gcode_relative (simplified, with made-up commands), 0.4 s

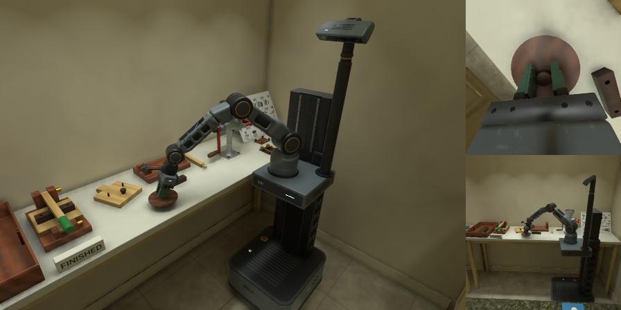R 599 -274 60, 35 -14 -93, -38 -92 0, 27. Base. Camera 1130 623 745, -66 -60 -44, -68 74 2

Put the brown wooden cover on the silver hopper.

G91 G1 X-58.5 Y-14.3 Z67.4 A-0.1 B-0.2 C-2.0 S0.0
